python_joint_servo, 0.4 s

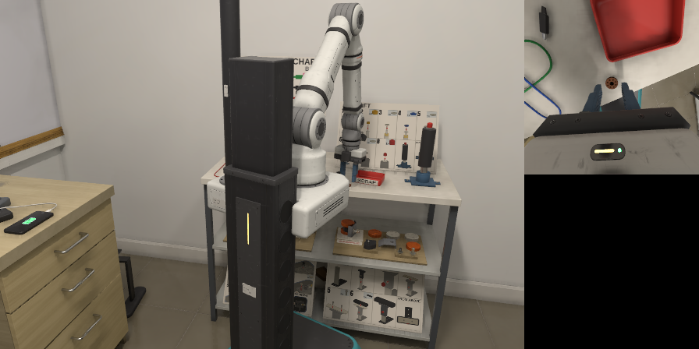R joints -3 38 129 1 13 2, 455 19 35, 0 1 -100, -2 -100 0, 36. Torso joints 488. Base. Camera -992 -608 606, 76 55 -34, 58 -81 0
arm.servo_j([-0.044, 0.661, 2.252, 0.023, 0.232, 0.042])
arm.gripper.move(0.036)
torso.move(0.488)
base.move(0.000, 0.000, 0.000)

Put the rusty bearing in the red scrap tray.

arm.servo_j([-0.044, 0.707, 2.245, 0.029, 0.192, 0.036])
